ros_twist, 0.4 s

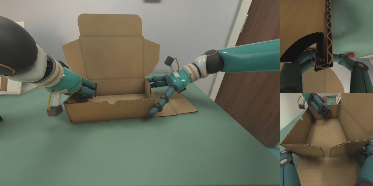R 519 -70 31, 1 88 -47, 100 -1 -1, 126, tips 0 -92 135, 12 93 135, -12 87 139. L 541 143 44, 72 -4 -69, 8 100 3, 11, tips 0 16 130, 12 -13 130, -12 -12 129. Base. Head -7 28. Camera 194 -11 219, 88 -10 -47, -12 -99 0

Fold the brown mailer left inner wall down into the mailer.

right_twist: {linear: {x: 0.000, y: 0.000, z: 0.000}, angular: {x: 0.00, y: 0.00, z: 0.00}}
right_gripper: {position: 0.126}
right_thumb: {thumb_x: 0.000, thumb_y: 0.000, thumb_z: 0.000}
right_index: {index_x: 0.000, index_y: -0.011, index_z: 0.006}
right_middle: {middle_x: 0.000, middle_y: 0.000, middle_z: 0.000}
left_twist: {linear: {x: 0.000, y: -0.001, z: -0.012}, angular: {x: 0.01, y: 0.06, z: 0.01}}
left_gripper: {position: 0.012}
left_thumb: {thumb_x: 0.000, thumb_y: -0.007, thumb_z: -0.002}
left_index: {index_x: 0.000, index_y: 0.004, index_z: 0.000}
left_middle: {middle_x: 0.000, middle_y: 0.002, middle_z: 0.003}
cmd_vel: {linear: {x: 0.000, y: 0.000}, angular: {z: 0.000}}
head: {pan: 0.00, tilt: 0.00}
